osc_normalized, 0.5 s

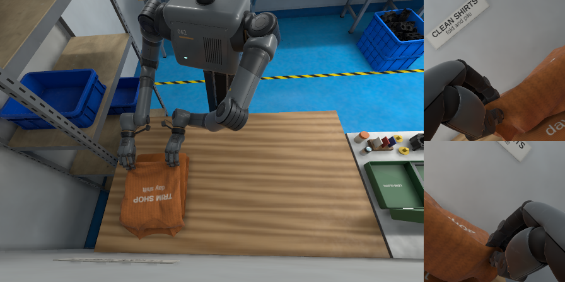R 559 -236 122, 54 20 -82, 77 28 57, 0, tips 12 45 120, 24 56 125, 6 61 126, -13 50 121. L 483 -58 123, 56 12 -82, -80 -17 -57, 0, tips 19 -45 120, 25 -62 125, 6 -61 125, -13 -54 121. Base. Camera 723 300 957, -43 -23 -87, -34 94 -8

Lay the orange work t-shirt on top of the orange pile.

[-0.198, -0.070, -0.205, 0.027, -0.043, -0.001, 1.00, 0.000, 0.000, 0.000, 0.000, 0.000, 0.000, 0.000, 0.000, 0.000, 0.000, 0.000, 0.000, -0.195, -0.080, -0.204, 0.008, -0.055, -0.005, 1.00, 0.000, 0.000, 0.000, 0.000, 0.000, 0.000, 0.000, 0.000, 0.000, 0.000, 0.000, 0.000, 0.000, 0.000, 0.000]
